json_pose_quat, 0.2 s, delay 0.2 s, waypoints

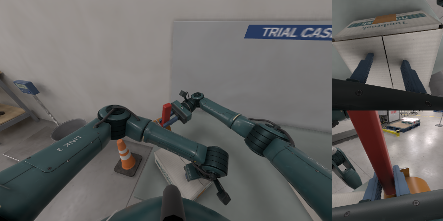R 478 30 252, -55 79 -26, 79 60 14, 22. L 319 -106 118, 24 6 -97, -26 97 0, 54. Base. Camera 116 4 608, 79 3 -62, 4 -100 0
{"right": {"position": [0.478, 0.030, 0.252], "rotation": [0.517, -0.313, -0.730, -0.320], "gripper": 0.022}, "left": {"position": [0.319, -0.106, 0.118], "rotation": [0.122, -0.130, 0.984, 0.016], "gripper": 0.054}, "base": [0.000, 0.000, 0.000]}

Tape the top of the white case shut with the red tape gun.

{"right": {"position": [0.477, 0.028, 0.285], "rotation": [0.525, -0.321, -0.726, -0.309], "gripper": 0.000}, "left": {"position": [0.319, -0.105, 0.114], "rotation": [0.124, -0.131, 0.984, 0.014]}, "base": [-0.001, 0.000, -0.001]}
